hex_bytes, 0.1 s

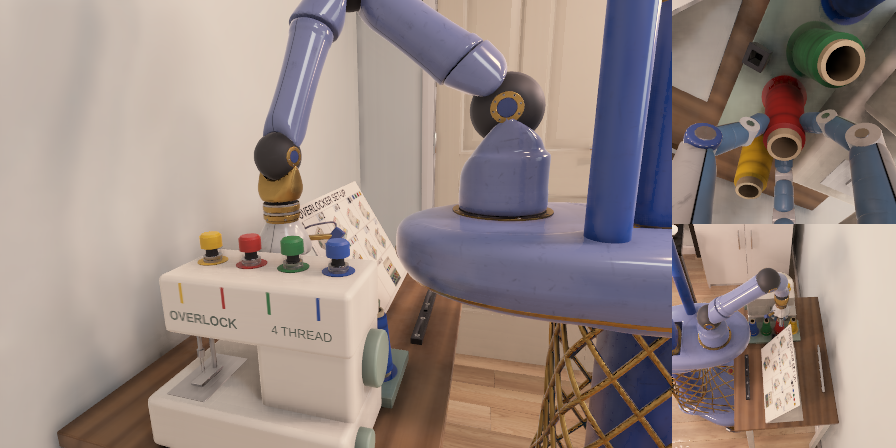R -93 291 656, 0 100 1, -34 1 -94, 32, tips 0 -23 147, 22 12 146, -20 12 146. Base. Camera 414, -1 23 97, 100 4 0

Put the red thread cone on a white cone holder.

7FA7F881A800800800E1A800800800800800800800800800800800800
